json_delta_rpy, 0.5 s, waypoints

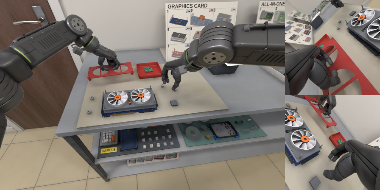R 463 -157 99, 0 0 -100, 94 35 0, 30, tips 12 18 104, 20 60 105, 5 60 105, -8 34 56, -18 33 50. L 625 64 68, 0 0 -100, -8 100 0, 7, tips 15 -26 90, 15 -53 91, 5 -37 56, -8 -35 49, -18 -34 45. Base. Camera 135 -12 386, 70 -10 -71, -14 -99 0

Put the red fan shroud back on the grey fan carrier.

{"right": {"position": {"x": 0.1, "y": 0.0, "z": 0.0}, "thumb": {"thumb_x": 0.1, "thumb_y": 0.1, "thumb_z": 0.5}, "index": {"index_x": 0.5, "index_y": 0.3, "index_z": 0.0}, "middle": {"middle_x": 0.5, "middle_y": 0.3, "middle_z": 0.1}, "ring": {"ring_x": -0.1, "ring_y": -0.1, "ring_z": 0.3}, "little": {"little_x": 0.5, "little_y": -0.8, "little_z": -0.4}}, "left": {"position": {"x": 0.3, "y": -0.4, "z": 14.4}, "rotation": {"roll": 0.1, "pitch": 0.1, "yaw": -0.1}, "grip": 0.00, "thumb": {"thumb_x": 0.6, "thumb_y": -3.3, "thumb_z": -1.3}, "index": {"index_x": 0.5, "index_y": 3.7, "index_z": -1.4}, "middle": {"middle_x": 0.0, "middle_y": -0.1, "middle_z": 0.5}, "ring": {"ring_x": 0.0, "ring_y": 0.0, "ring_z": 0.5}, "little": {"little_x": 0.1, "little_y": 0.0, "little_z": 0.5}}, "base": {"forward": 0.2, "left": 0.0, "turn_left": 0.0}}
